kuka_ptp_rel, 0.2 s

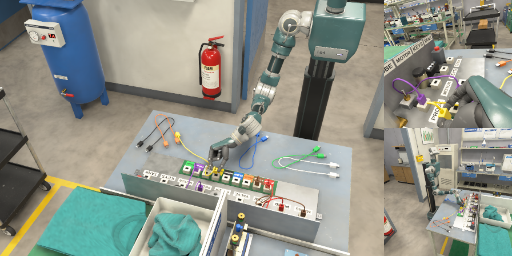R joints 16 12 0 89 -30 -64 109, 640 -341 876, 72 0 -69, 2 -100 2, 5, tips 16 32 125, 16 60 125, 6 45 62, -10 44 55, -22 42 50. Torso joints 749. Base. Camera 1566 -58 2003, -68 -27 -68, -33 94 -5

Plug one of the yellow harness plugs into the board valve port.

PTP_REL {A1 -0.15, A2 -0.18, A3 -0.03, A4 -0.82, A5 -0.45, A6 0.80, A7 0.61}
GRIP(0.0)
